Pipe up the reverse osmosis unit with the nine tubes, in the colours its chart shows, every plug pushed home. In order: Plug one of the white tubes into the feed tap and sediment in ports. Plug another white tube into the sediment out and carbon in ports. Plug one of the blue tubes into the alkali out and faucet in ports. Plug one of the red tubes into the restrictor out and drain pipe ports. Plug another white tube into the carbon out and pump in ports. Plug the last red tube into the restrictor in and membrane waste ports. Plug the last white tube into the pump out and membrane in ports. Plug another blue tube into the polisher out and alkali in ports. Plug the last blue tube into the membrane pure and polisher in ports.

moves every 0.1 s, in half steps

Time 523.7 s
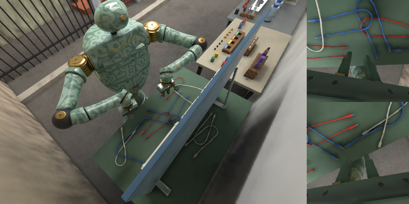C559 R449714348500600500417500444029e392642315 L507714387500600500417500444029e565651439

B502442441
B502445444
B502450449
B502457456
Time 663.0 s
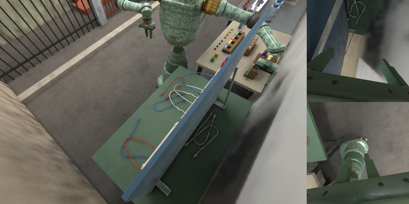C559 R481694524500600500416500555030e424642571 L647682390440542431575499434110e670655499

L466500491500506500500 B505500515
L474498492500504500500 B504501512
L482498496500504500500 B503501509
L490500498 B502500505
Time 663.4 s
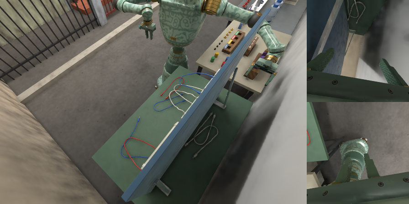C559 R482694520500600500415500552030e424642564 L647682390440542432575499434110e671653499

hold
hold
hold
hold
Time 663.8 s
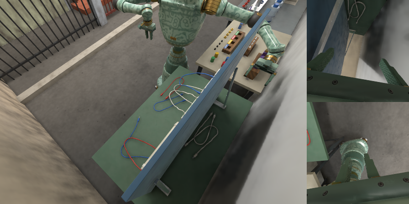C559 R482694521500600500415500552030e424642564 L646682390440542432575499434110e671653499

hold
hold
L500488496502500498500
L500476490506500496460
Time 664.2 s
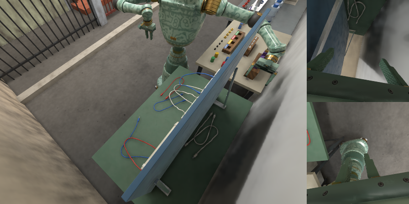C559 R482694521500600500415500552030e424642564 L647680389441543432575499434107e670653499

L498458478510500492460
L498442470514498488468
L495424460520498484500
L495412456522498484500
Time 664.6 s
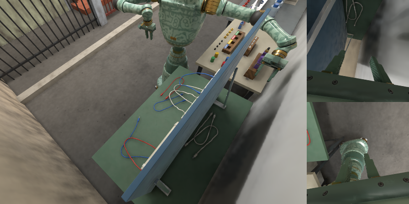C559 R482694521500600500415500552030e424642564 L646667382446556438575500434060e667644490

L495418458520498484500
L497432464518498486500
L500450474512498490500
L500468484508498494500
